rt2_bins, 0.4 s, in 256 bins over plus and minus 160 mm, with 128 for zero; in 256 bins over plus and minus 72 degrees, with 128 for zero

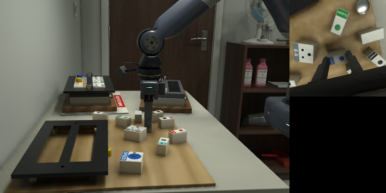R 562 1 42, 0 1 -100, -10 -100 -1, 44. Base. Camera 664 823 308, -11 -97 -23, -99 10 2

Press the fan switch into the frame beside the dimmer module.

0 128 128 143 128 128 128 179 128 128 128
